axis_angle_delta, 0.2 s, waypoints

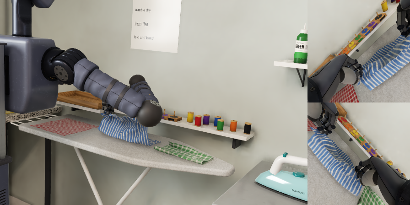R 494 -278 991, 3 0 -100, 98 21 3, 0, tips 16 56 118, 28 58 125, 4 58 125, -12 52 122, -28 55 109. L 524 -69 992, 3 0 -100, -97 23 -3, 0, tips 19 -47 122, 24 -59 126, 4 -49 122, -13 -51 122, -28 -52 109. Base. Camera -926 -1122 1403, 86 47 -19, 49 -87 7

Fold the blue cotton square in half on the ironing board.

right position: 0.3 -0.1 -1.1; rotation: 0.05 0.99 -0.10 0.7; thumb: 0.4 2.2 -1.5; index: -0.9 -2.2 -1.0; middle: 0.1 -1.1 -0.5; ring: 0.0 0.0 0.0; little: 0.0 0.0 0.0
left position: 0.4 0.0 -1.1; rotation: 0.02 1.00 0.00 1.1; thumb: 0.2 -3.1 -2.0; index: -0.5 2.4 -1.1; middle: 0.0 0.3 -0.2; ring: 0.0 0.1 0.0
base: 0.0 0.0 0.0
